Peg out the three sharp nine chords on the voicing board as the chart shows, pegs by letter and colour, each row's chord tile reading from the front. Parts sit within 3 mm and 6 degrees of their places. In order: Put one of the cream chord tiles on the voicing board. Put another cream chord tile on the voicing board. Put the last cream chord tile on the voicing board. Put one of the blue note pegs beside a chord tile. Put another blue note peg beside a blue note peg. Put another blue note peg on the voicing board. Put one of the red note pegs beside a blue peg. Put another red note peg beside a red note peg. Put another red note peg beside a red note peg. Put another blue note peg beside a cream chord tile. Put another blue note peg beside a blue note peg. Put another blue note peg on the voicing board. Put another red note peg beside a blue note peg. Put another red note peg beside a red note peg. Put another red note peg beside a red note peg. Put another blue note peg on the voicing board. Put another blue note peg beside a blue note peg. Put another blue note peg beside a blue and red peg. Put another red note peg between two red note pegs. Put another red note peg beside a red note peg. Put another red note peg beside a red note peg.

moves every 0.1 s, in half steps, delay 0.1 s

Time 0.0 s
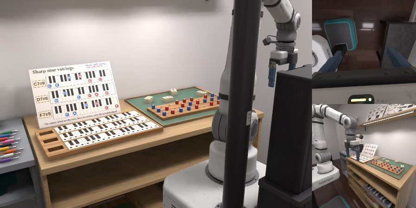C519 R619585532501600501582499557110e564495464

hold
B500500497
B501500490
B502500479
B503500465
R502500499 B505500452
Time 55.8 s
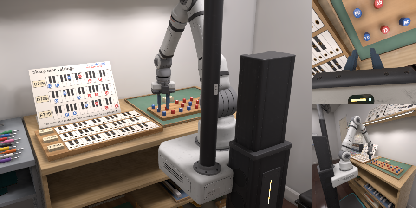C519 R511633603499600500597501526031e538504550

R587500566502472499500
R586502564502476499500
R583504561502482499500
R570510553502490499500
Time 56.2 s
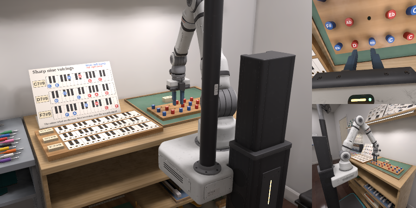C519 R529633617499600500590501544031e546507557

R553516539499496498500
R529518524499498498500
R512518511
hold
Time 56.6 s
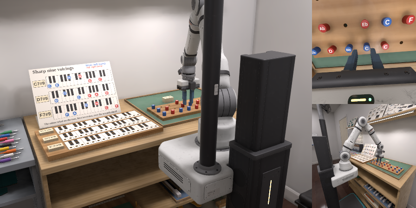C519 R539636625500600499588501547031e549510563

hold
hold
R501506504
R504510507
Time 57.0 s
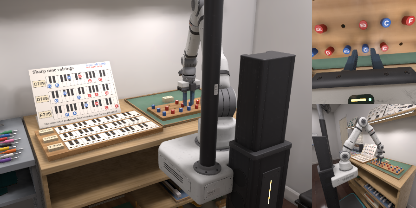C519 R539638625500600500588500547031e548510563

R504512505
R501512502
R499518498
R499522498
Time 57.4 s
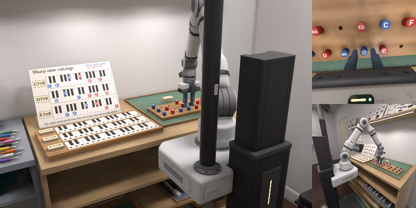C519 R540641625500600500588500547031e548512566

R500520500
R500512500
R500506500
hold
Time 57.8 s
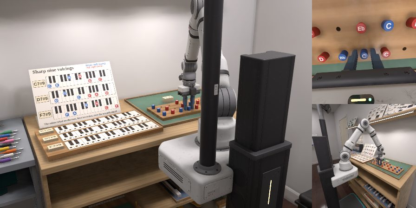C519 R540644625500600500588500547031e548513568

hold
R500500500500500500469
hold
hold
hold
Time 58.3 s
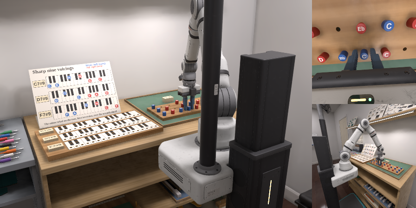C519 R540644626500600500588500547021e548513568

hold
hold
R500498500
R500492500
R500482500
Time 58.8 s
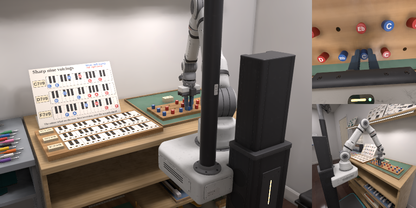C519 R540644626500600500588500547017e548513568

R499472498
R497462497
R480454492
R461452483
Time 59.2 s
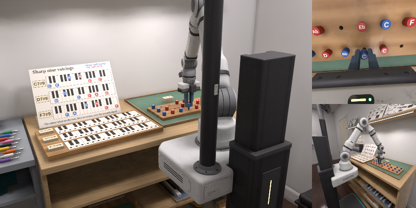C519 R539637625500600500588500547017e548509562

R434462471
R412476464
R400490459
R398496458500498500500
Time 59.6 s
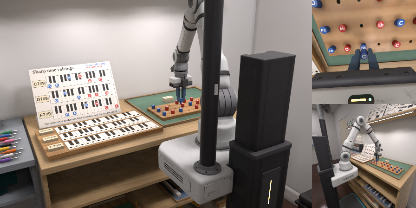C519 R523630618500600500588500547017e541506555

R398500458
R400500457
R400500457
R398500458
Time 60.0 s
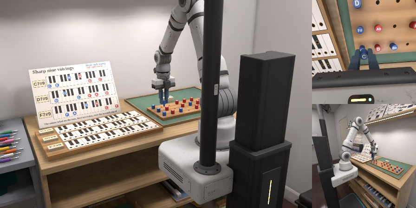C519 R501630609501600500588499548017e532506551

R398500460
R398500460501498502500
R398500458
R398500458
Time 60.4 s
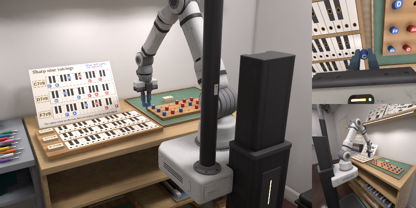C519 R479630599500600501587499549017e522508547

R398502458498498501500
R398500460
R400500457
R398500458
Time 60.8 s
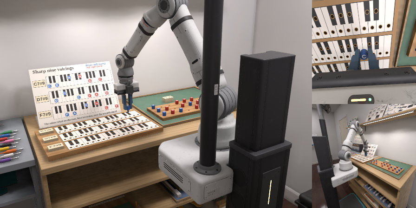C519 R460630591501600500587500549017e514511546

R398500458
R398502458
R400500457501498502500
R400500459
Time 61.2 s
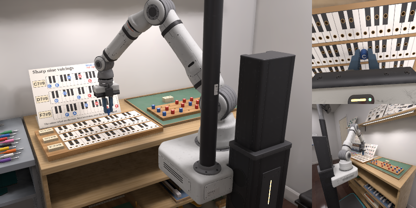C519 R437630581500600500587500549017e502517543

R400500459
R398500458
R398500458500498500500
R400502457
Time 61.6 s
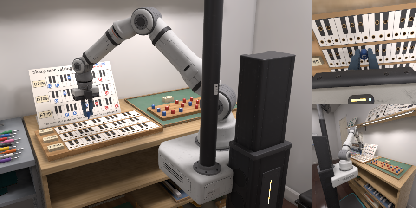C519 R413630571500600500586500550017e486529539

R403510460
R408518463
R427528469
R449536479
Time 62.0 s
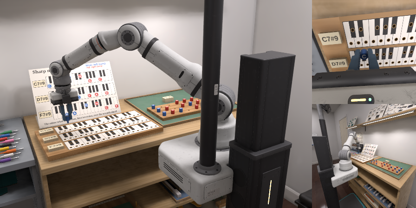C519 R392632562501600500586499551017e474543536

R475532489
R492524496
R500510500
hold
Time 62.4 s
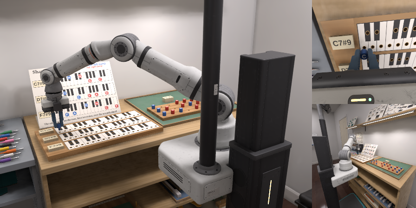C519 R387638560500600500586500551017e471548536

hold
R501502502
R501504502
R501506502
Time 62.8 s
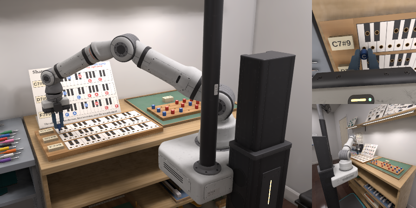C519 R387639560500600500586500551017e471548536

R501506502
R500506500
R500508500
R500512500
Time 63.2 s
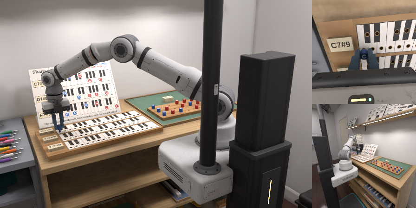C519 R387641560500600500586500551017e470549536

R500514500
R500514500
R500510500
hold
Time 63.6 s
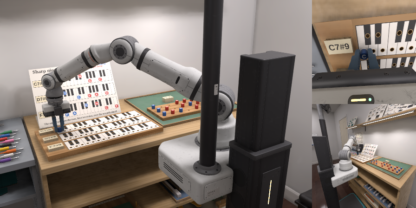C519 R387644560500600500586500551017e470550536

R500502500
hold
hold
R500500500500500500510
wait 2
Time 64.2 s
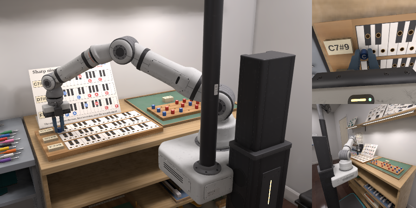C519 R387644560500600500586500551022e470550536

hold
R502496499
R500490500
R500482500
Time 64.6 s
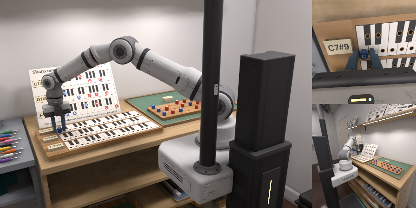C519 R387643560500600500586500551027e470550536

R500472500
R510464505500500500504
R527460512
R553464527
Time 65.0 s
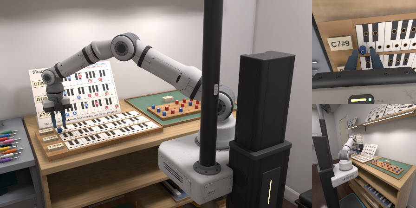C519 R390636562500600500586500551031e473545537

R576476540
R592488548
R597494550
R597498550
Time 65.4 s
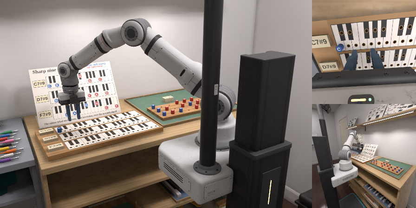C519 R405633570500600500586500551031e481534539

R599498550
R599498550500502500500
R597498550
R597500550
